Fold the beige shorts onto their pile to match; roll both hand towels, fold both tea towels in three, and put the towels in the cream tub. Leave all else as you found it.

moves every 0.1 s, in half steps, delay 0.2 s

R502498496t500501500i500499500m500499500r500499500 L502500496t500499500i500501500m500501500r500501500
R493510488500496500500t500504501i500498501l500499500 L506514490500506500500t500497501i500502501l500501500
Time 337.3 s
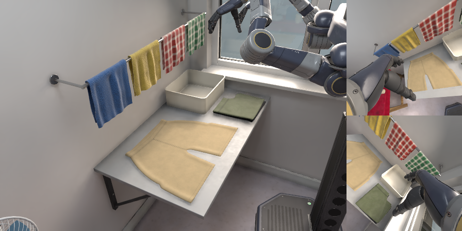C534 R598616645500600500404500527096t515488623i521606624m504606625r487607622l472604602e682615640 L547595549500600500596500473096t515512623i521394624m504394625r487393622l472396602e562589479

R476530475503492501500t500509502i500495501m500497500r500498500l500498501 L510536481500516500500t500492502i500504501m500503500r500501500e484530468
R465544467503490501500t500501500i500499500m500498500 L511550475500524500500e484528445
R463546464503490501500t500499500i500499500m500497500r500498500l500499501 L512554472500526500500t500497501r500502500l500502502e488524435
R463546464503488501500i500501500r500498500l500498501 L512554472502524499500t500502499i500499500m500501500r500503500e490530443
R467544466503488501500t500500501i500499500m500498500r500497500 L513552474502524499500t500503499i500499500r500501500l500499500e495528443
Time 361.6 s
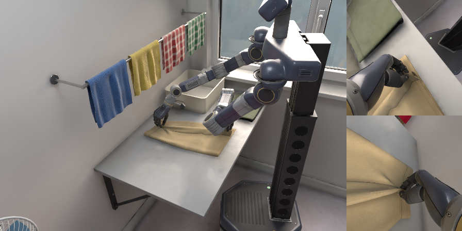C534 R462757608489598513423500436003t516539623i521557626m504558626r487554622l473556609e558686643 L562756586475587457457450425000t517456622i522441625m504443625r488444621l473442609e534694518

R507500500t499494500i500504500m500504500r500505500l500506500 L503496501t499509501i500496500m500496500
R507498500t500495500i500505500m500505500r500506500l500507500 L504496502t500506500i500494500m500495500r500494500l500494500
R506498503l500505500 L502496503
R507498505t500496500i500505500m500505500r500505500l500506500 L502496503t500504500i500495500m500495500r500495500l500495500
R508498502t500496500i500504500r500504500 L505496504r500496500l500496500
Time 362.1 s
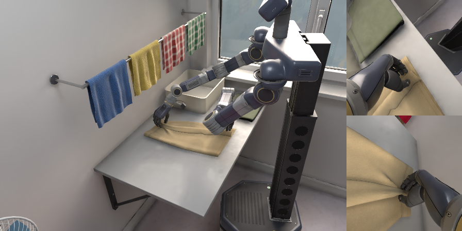C534 R463757609489598513423500436020t515529624i521564625m504564625r488565622l472567609e559687644 L562756587475587457457450425021t515472624i521436625m504435625r488435621l472433609e534694519

R508498502t500495500i500506500m500505500r500505500l500505500 L505494504t500505500i500495500m500495500r500495500l500495500
R509496504i500504500 L505494504500500500500
R509496504t500494500i500505500m500506500r500505500l500505500 L505494504t500506500i500494500m500495500r500495500l500495500
R509498504t500496500m500504500 L505494504t500504500i500496500
R511496507t500494500i500505500m500505500r500505500l500505500e505496509 L506492506505500497500t500505500i500495500m500495500r500495500l500495500
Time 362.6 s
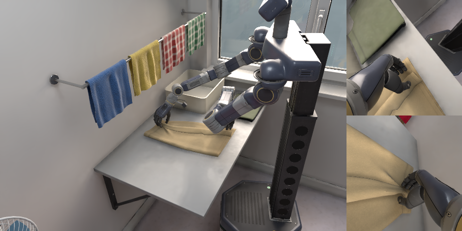C534 R465757611489598513423500436033t515523624i521571625m504571625r488571622l472574609e560687645 L563754589475587457457450425033t515477624i521429625m504429625r488428621l472427609e534694521

R512494509r500504500e507494512 L507488508509500495500
R514490513t500495500i500505500m500505500r500505500l500505500 L509486508510500494500t501505500i500495500m500495500r500495500l500495500
R517490513 L510484510510500494500i500497500
R517488513t500495500i500505500m500505500r500505500l500505500 L509482511510500494500t500505500i500495500m500495500r500495500l500495500
R516486512 L507478508510500494500i500497500
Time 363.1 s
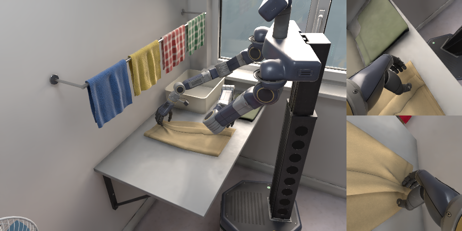C534 R468755614489598513423500436047t515516624i521578625m504578625r488579622l472581609e563687648 L565752592478590462455456422047t515484624i521422625m504422625r488421621l472419609e534694521

R516486507t500495500i500505500m500504500r500505500l501504500 L505476504510500494500t500505500i500495500m500495500r500495500l500496500e491496489
R518484503i500503500r500503500 L504476502510500494500i500497500m500497500r500497500
R520478502t501495500i500504500m500505500r500504500 L501474502509500495500t500505500i500495500m500495500r500496500l501498500
R521476500t501497500m500503500l500502500 L501470502509500495500i500497500m500497500l500497500
R520474498t500495500i500505500m500505500r500505500l500504499 L500466500509500495500t500505500i500495500m500495500r500495500l500495499
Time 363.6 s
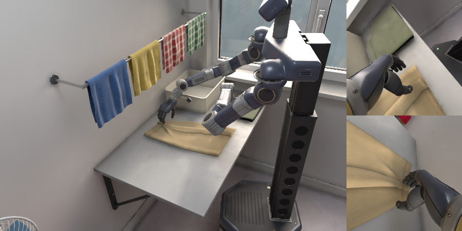C534 R472752617489598513423500436059t514510624i521584625m504584625r488585622l473587609e568687652 L566746594483594472452467418059t515490624i521416625m504416625r488415621l472414609e533694518

R520472498l500504499 L501466497509500495500i500497500
R514482496 L501478497
R505494497t500499500
hold
hold
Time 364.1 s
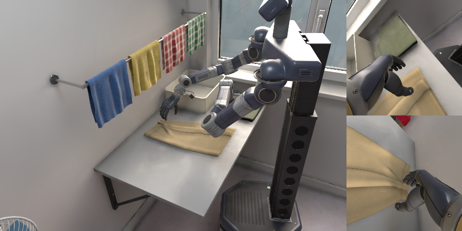C534 R476746617489598513423500436070t515504624i521589625m503589625r488590622l473591608e573686655 L566739595487597478451474416070t515495624i521411625m504411625r488410621l472409609e532694514

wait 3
R502498496
hold
R501498497
hold
hold
R520498467503496494500t500504500i500497500m501499500r500498500l500498501 L485500474510500494500t500496500i500501500m500501500r500502500l500501500
R540498437505492488500t501511500i500494500m501497499r500495500l500496501e487494498 L467502452519500489500t500489500i500505500m500503500r500505500l500504500
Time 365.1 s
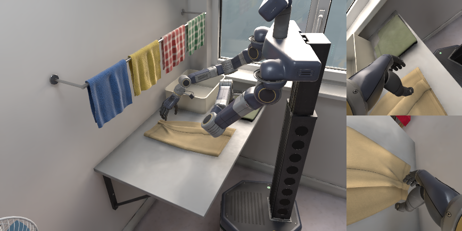C534 R476746617489598513423500436070t515504624i521589625m503589625r488590622l473591608e573686655 L566739595487597477452474417070t515495624i521411625m504411625r488410621l472409609e532694515

R545498426505490485500t500503500i500498500m500499500e482492497 L462504443521500488500t500496500i500501500m500501500l500503500
R542500432505490485500t501513500i500492500m500495500r500495500l500495500 L465506448521500488500t501487500i500507500m500505500r500505500l500502499
R539502440505490485500t500501500i500497500m500497500l500498500 L469508455521500488500t500500501i500503500m500503500l499497499
R536502447503490485500t500502500i500495500m500495500r500495500l500496500 L472512460521500488500t500498500i500505500m500505500r500505500l499499499e540514421
R532500451503490485500m500495500 L475514466520500486500i500503500m500505500l499502499
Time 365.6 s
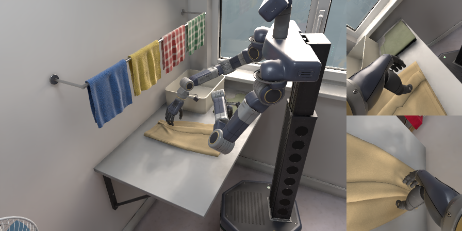C534 R486747601499599517429511430054t516515624i521582625m504586625r488584622l473585609e569685654 L558740584497600495450494414055t515485624i521416625m504414625r488416621l473416610e538701492

R529502455505490485500t499502500i500496500m500495500r500495500l500496500 L476514470520500486500t500497500i500505500m500505500r500505500
R525502463505490485500m500495500l500497500 L478516474521500488500t500498500i500504500m500505500l500504500
R521502469505490485500t500506500i500497500m500499500r500495500l500495500 L482518478521500488500t500492499i500504499m500502499r500505500l500506500
R516504477505490485500t501518497i500491499m500496499 L488518484521500488500t501481496i500510499m500505499
R513506486504492486500t500502500i500499500m500499500 L492520491519500489500t500497500i500502500m500501500
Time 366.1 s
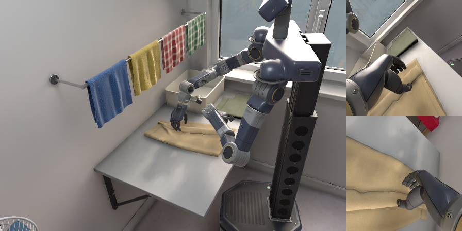C534 R495747589511597522439524425047t515516624i521578625m504578625r488578622l473580609e562684650 L552744576509598516451518415047t515484625i521422625m504421625r488422621l472418609e550704475

R509512492502494492500t501512497i500492499m500494499 L494524497510500494500t501488498i500508500m500506500
R507520496t500493501i500502501m500498501 L498528501t499509502i500497501m500502501
R506528499e501506495 L500534504
R505532501e502508496 L501536506500500500500
R507528500e504510495 L500530504
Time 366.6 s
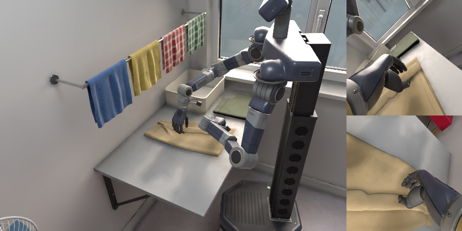C534 R498751587518595526446531422033t516525623i521572625m504574625r488575622l473577610e558684646 L550751575515595527452531418032t515474624i521428625m504426625r488425621l472423609e558707472

R505520501 L502520503
R506508506 L504510507
R508502509 L506502510
R511500515 L509498516
R515500521 L512500521
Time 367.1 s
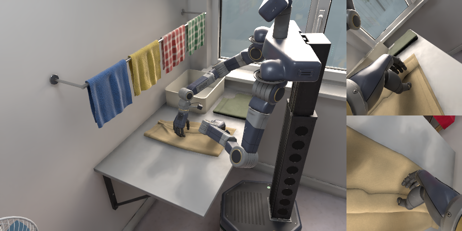C534 R499757588518595526445531422040t515520624i521574626m504575626r488575622l473577610e559685646 L550757577516595527452531418040t515481625i521426626m504426626r488425621l472423609e559708474

R517498529 L514500524
R519498533 L515500526
R521500536 L519500528
R524500537 L520500530
R526500541e532496523 L521498532
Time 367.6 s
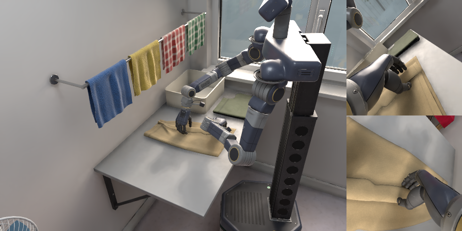C534 R503757595517595525445531422040t515520624i521574626m504575626r488575622l473577610e565686650 L553757584516595526452531418040t515481625i521426626m504426626r488425621l472423609e558709479

R525498543e532494523 L520498535
R523498544e534496522 L521500536
R527500542e535498521 L522500534
R527498542e534496519 L521498532t501499500
R524498542 L519498533
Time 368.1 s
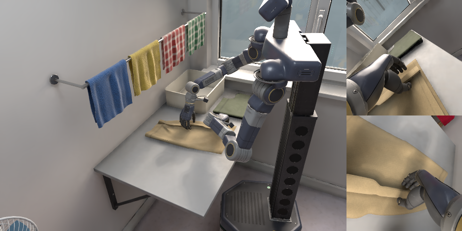C534 R509757607517595525445531422040t515520624i521574626m504575626r488575622l473577610e575686657 L559757593516595526452531418041t514482625i521426626m504426626r488425621l472423609e555710485

R523500540 L521500532
R523500535 L519500528t501498500
R520498530 L517500525t501498499
R516498528 L515498521
R513500522 L512498516
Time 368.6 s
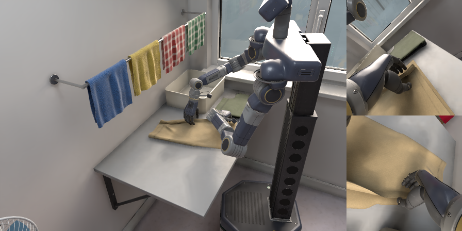C534 R515757618517595525445531422040t515520624i521574626m504575626r488575622l473577610e585685661 L563757602515595526452530418041t515481625i521426626m504426626r488425621l472423609e552709493

R511500515 L510498513t501498500
R507498505
L503500501t500500501
R502498499
hold
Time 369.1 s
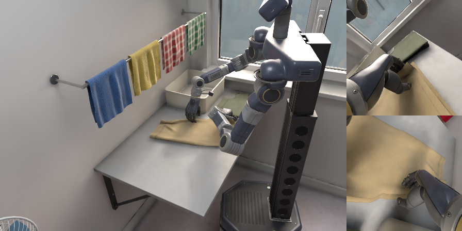C534 R518757623517595525445531422040t515520624i521574626m504575626r488575622l473577610e590685663 L566757606515595526452531418039t515480624i521426626m504426626r488425621l472423609e550709497

Lt500501500
hold
R501494497 L504494500t500504500i500498500m500497500r500497500l500498500
R501484497 L506486503e487492505
R501476497 L506480506t500505500i500496500m500495500r500495500l500495500
R502476499 L506476506r500497500
R503478498 L505476504t500504500i500495500m500495500r500496500l501495500
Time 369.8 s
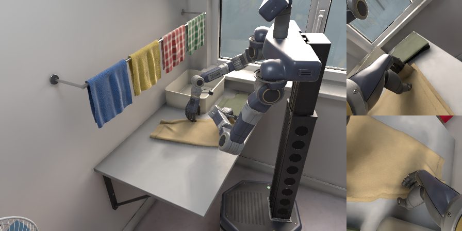C534 R518755623517595526445531422040t515520624i521574626m504575626r488575622l473577610e590684663 L566756607515595527452531418045t515483625i521424626m504423626r488423621l472421609e549708497

R502478499 L504476502r500497500
R502478499498502501500 L502474499498498501500t500504500i500496500m500497500r500496500l500497500
R501480497493504504500e510494506 L501474497497496502500
R498480497492504507500 L502474496495492503500t500503500i500497500m500497500r500497500l500498500
R497480495491504508500 L504472495493490504500l500498500
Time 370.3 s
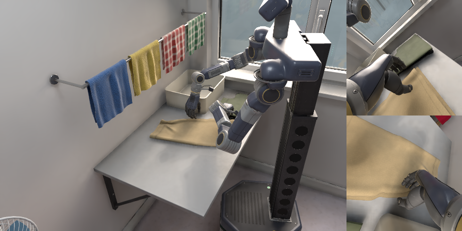C534 R518749623517596524444529422040t515520624i521574626m504575626r488575622l473577610e590682665 L567749608515595526453530417056t515489625i521418626m504418626r488417621l472415609e547707498

R496482493491504508500 L504470495493490504500t500503500i500497500m500497500r500497500l500497500
R495482491491504508500 L503470494495492503500l500499500
R492482491491504508500 L503470489495492503500t500503500i500497500m500497500r500497500l500498500
R490484487492504507500 L502468487494490501500e490494499
R489486485492506507500 L502468487492490502500t500503500i500497500m500497500r500497500l500498499e489494502
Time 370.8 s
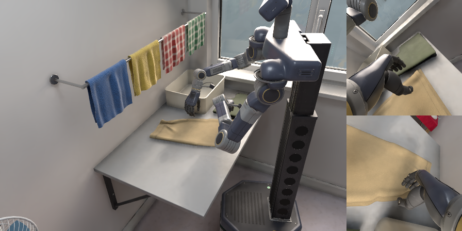C534 R516744622511598515440518422040t515520624i521574626m504575626r488575622l473577610e595683665 L567741607510597521460523412063t515492625i521414626m504414626r488413621l472412609e545706498

R489486485491506508500 L501468486493492504500l500498499e492496502
R494488490491504505500 L502474487495494503500
L502486492l500497499
R501498497
L502500499
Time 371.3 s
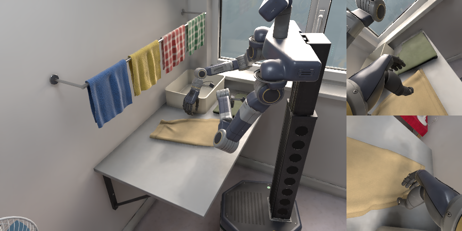C534 R513741618506600506436509424040t515520624i521574626m504575626r488575622l473577610e597685664 L567734604506599516466517407070t515495625i521411626m504411626r488410622l473412609e544705498

hold
R503498498501504502500t500498501i500502500m500502500r500502500l500502500 L492500491500494500500t500501500i500499500m500499500
R509500495499514503500 L475502480499482498500
R512500493498522501500t500496500i500503500m500503500r500504500l500503500 L462506471498474497500t500501500r500499500l500498499
R512500493498524501500 L457506470496470498500
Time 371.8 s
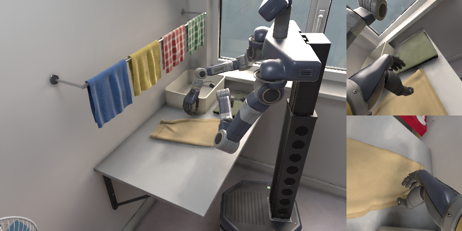C534 R514741618505600506433508426042t515518625i521575626m504576626r488576622l473578610e598685664 L565734603506599516470517406071t515496625i521410626m504410626r488410622l473410609e544705497

R510498494498524501500t500496500i500503500m500503500r500504500l500503500 L457506470496470498500t500501500i500499500m500499500r500498500l499497499
R510500494498522501500i500503500r500502500 L457506470496472498500r500499500l499496499
R511500496498522501500t500497500i500504500m500504500r500503500l500504500 L457506470496472498500t500502500i500498500m500498500r500499500
R513500495498524501500 L457504470496472498500r500499500l500498499
R513500495498524501500t500496500i500504500m500504500r500504500l500504500 L457506470496472498500
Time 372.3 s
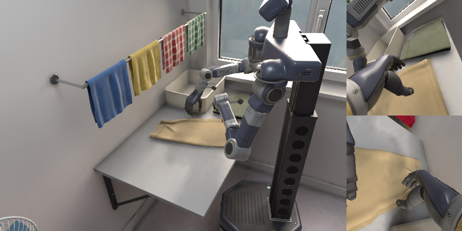C534 R516741617505600503418506442051t515514625i521579626m504580626r488580622l473582610e605689661 L553736595505599515498515401073t515497625i521409626m504409626r488408622l472408608e555710488

R513498495498522501500t500497500e524512486 L457506470496470498500r500499500
R513500495498522501500t500496500i500503500m500503500r500504500l500503500e523512484 L457506470496470498500t500501500i500499500m500499500r500499500l500499500
R510500494499522503500 L458506471495472499500r500499500
R511500496499522503500t500496500i500503500m500503500r500503500l500503499 L458506471495472499500t500502500i500498500m500498500r500498500l500499500e518504494
R513500495498524501500m500503500 L457506470496472498500e518504494
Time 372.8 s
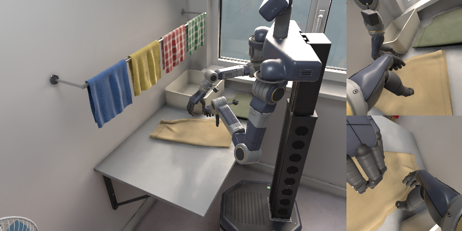C534 R520742616505600500408504462060t515509625i521584626m504584626r488585622l472588610e612693656 L540738587504599512526511404076t515499625i521408626m504408626r487407622l472406607e565713484

R512500493498524501500t500496500i500504500m500504500r500503500l500503499 L457506470496472498500l500499499e521506500
R513500495498522501500r500503500 L457504470497470499500e520506502
R513500495498522501500t500497500i500504500m500504500r500504500l500503499e517510481 L457504470497470499500t500501500i500499500m500499500r500499500l500498499e516504504
R511500496498522501500e512500493 L458506471496472498500
R511500496498522501500t500496500i500504500m500503500r500504500l500503499e510494501 L458506471496472498500t500501500i500499500m500498500r500499500l499496498
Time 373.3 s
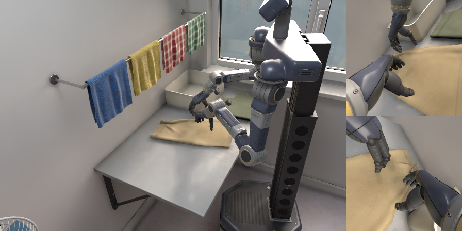C534 R523742615503600497401502484070t515504625i521589626m504589626r487589622l472592608e619699649 L528739579503599510552507415080t515500625i521406626m504406626r487406622l473408608e571714484

R511500496498524501500m500502500e509494504 L457506470496472498500r500499500
R513500495498524501500t500496500i500503500m500503500r500503500l500503499e506496503 L457506470496472498500t500501500i500499500r500498500l499496498
R513500495498522501500r500502500e505496504 L458506471496472498500r500499500
R512500493498522501500t500497500i500503500m500504500r500503500l500503499e505496504 L455506471496470498500t500501500i500499500m500499500r500499500
R510500494498524501500e502496503 L455504471497470499500
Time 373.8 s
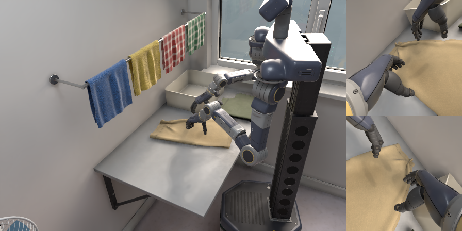C534 R525742614500600494400501506079t515499625i521594626m504594626r487594622l472595607e622698648 L516741570504600507573502432083t515502625i521404626m504404626r487404622l473407608e573715485

R510498497498518501500r500502500e501498502 L468502477497478499500
R505498497e501500502 L487502489
Re498500501
R502500499500500500500
hold
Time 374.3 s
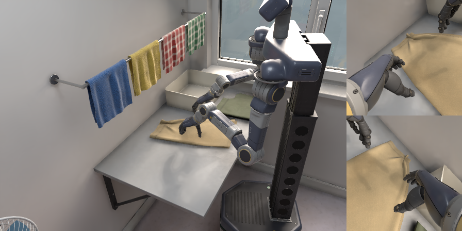C534 R527742613498600493402500521085t515497625i521597626m504597626r487597622l472598606e623697649 L507742565504600506585500447085t515503625i521404626m504403626r487403622l473406607e569714485

hold
hold
R502500499
hold
R503500501
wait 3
R498498497 L500500496500498500500 B499500499
R495498496 L497500495 B498500498
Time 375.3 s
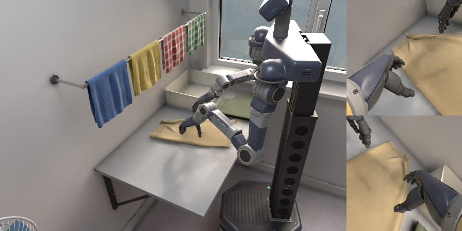C534 R527743613499600493402500521085t515497625i521597626m504597626r487597622l472598606e624697649 L507742565504600506585500447085t515503625i521404626m504403626r487403622l473406607e569714485

R493500495 L494498494 B497500497
R489500493500498500500 L492498493500498500500 B496499496
R486498492500496500500 L490500490 B495499494
R482498492 L487500489500498500500 B493499493
R478498490501498502500 L483498487501496502500 B492499492
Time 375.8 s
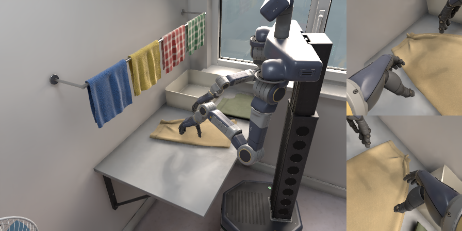C534 R527743613499600493402500521085t515497625i521597626m504597626r487597622l472598606e623698648 L507742565504600506585500447085t515503625i521404626m504403626r487403622l473406607e569714485

R476498486501496502500 L482498485501496502500 B491499491
R472498488500494500500 L479498484500496500500 B490499490
R469500486 L477500484500496500500 B489499489
R466500485501496502500 L474500483500494500500 B488499488
R463498484501494502500 L472498479500494500500 B488499487
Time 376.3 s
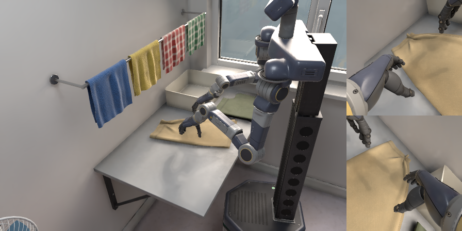C534 R527743613499600493402500520085t515497625i521597626m504597626r487597622l472598606e624702646 L507742565504600506585500447085t515503625i521404626m504403626r487403622l473406607e570713486

R461498485500494500500 L472498479500494500500 B487499486
R459498482500494500500 L469500479500494500500 B486498485
R459498482501494502500 L466498478500494500500 B485498484
R458498483501494502500 L468498477501494502500 B485498484
R455500482499494503500 L468498477501494502500 B484499484
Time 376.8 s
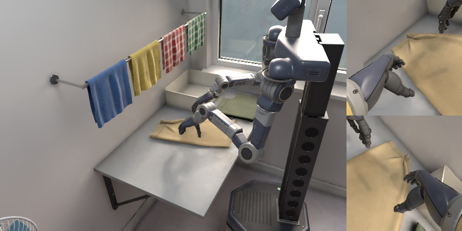C534 R527743613499600493402501520085t515497625i521597626m504597626r487597622l472598606e624705642 L507743565504600506585500447085t515503625i521404626m504403626r487403622l473406607e571712486

R454498480499494503500 L464500474500494500500 B484499484
R453498479500494500500 L463498475500492500500 B484498483
R451498480500494500500 L463498475500492500500e478490490 B484498483
R452498481501494502500 L466500478500494500500e480490489 B483498483
R454498480501492502500 L465498476500494500500 B483498483
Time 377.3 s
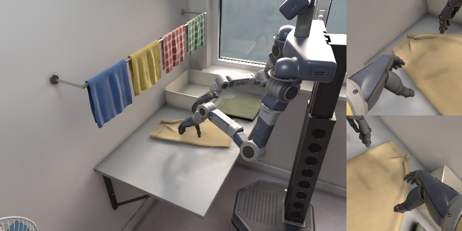C534 R526743613499600493402501521085t515497625i521597626m504597626r487597622l472598606e625704642 L506742565504600506585500447085t515503625i521404626m504403626r487403622l473406607e572710486

R454498480499492503500 L464498474500492500500 B484499483
R455498482499494503500 L464498474501492502500 B484499484
R454498480500494500500 L465500476501494502500 B484498484
R457498481500494500500 L466498478498494501500 B485498484
R459498485501494502500 L469498479498494501500 B486499484
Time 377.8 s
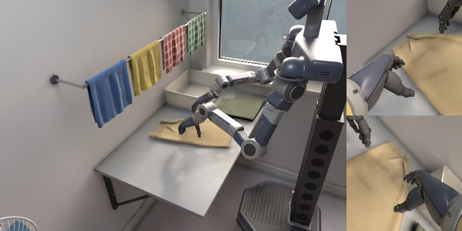C534 R526743613499600493402500520085t515497625i521597626m504597626r487597622l472598606e626699642 L506742565504600506585500447085t515503625i521404626m504403626r487403622l473406607e573708486

R459500485501494502500 L470500480500494500500 B486499485
R460498484498494501500 L470498480500494500500 B486498486
R465498483498496501500 L475498480500494500500 B487498487
R469498486501496502500 L476498482 B488499488
R470498488501496502500e466480497 L477498484501496502500 B489499489
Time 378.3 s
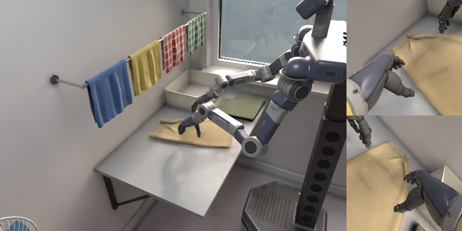C534 R526743613499600493402501521085t515497625i521597626m504597626r487597622l472598606e627694640 L506742565504600506585500447085t515503625i521404626m504403626r487403622l473406607e574706487

R471498489500496500500 L478498485501496502500 B490499490
R475498489500496500500 L481500488500496500500 B491499491
R479498491 L484500488500496500500 B492499492
R482498492501498502500 L488498491 B494499493
R487498494 L491498492500498500500 B495500494
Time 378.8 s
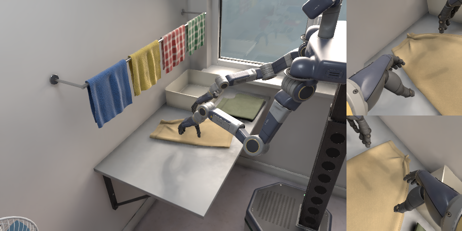C534 R526743613499600493402501521085t515497625i521597626m504597626r487597622l472598606e627690637 L506743565504600506585500447085t515503625i521404626m504403626r487403622l473406607e575705488

R490500494498498501500 L492498493500498500500e488492495 B495500495
R493498495 L494498494500498500500 B496499496
R496498498 L498498497
R500498500
hold
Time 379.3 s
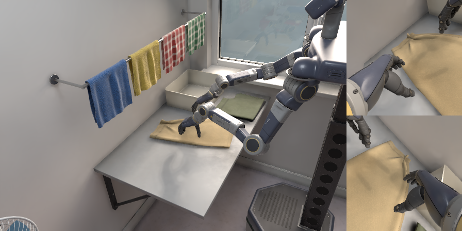C534 R526743613499600493402500521085t515497625i521597626m504597626r487597622l472598606e629688635 L506742565504600506585500447085t515503625i521404626m504403626r487403622l473406607e575703487

hold
hold
L503498498
hold
hold
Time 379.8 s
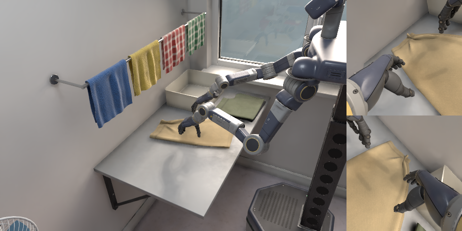C534 R526743613498600493402500521085t515497625i521597626m504597626r487597622l472598606e628688635 L506742565504600506585500447085t515503625i521404626m504403626r487403622l473406607e575703488

hold
R502516503 L508516507
R502532508501500502500 L515532514499500503500
R505538509 L517538518
R504534507503500501500 L514536517
R502530508504500502500 L513532515501500502500
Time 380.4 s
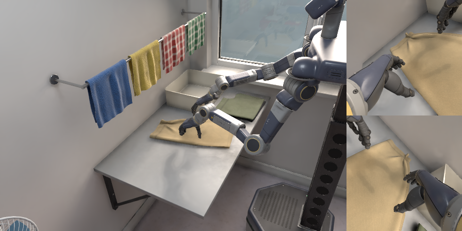C534 R526746614498600493402500521085t515497625i521597626m504597626r487597622l472598606e629689634 L508746567503600506585500447085t515503625i521404626m504403626r487403622l473406607e577705488

R503528505 L511528512500500504500
R504526502501500502500 L508524507
R503522501 L506522503
R503518501501500502500 L504518502
R503516501 L503516501
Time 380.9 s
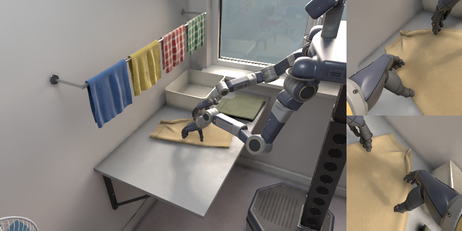C534 R526755616497600495402498521085t515497625i521597626m504597626r487597622l472598606e630692632 L510755571501600506585502447085t515503625i521404626m504403626r487403622l473406607e580707491

R502514499 L502514499
R502512499 L502512499
R502510499 L502510499
R502508499i500501500r500498500l500499500 L503508498
Rt500506501i499498500m500499500r500495500l500496502 Lt501500500
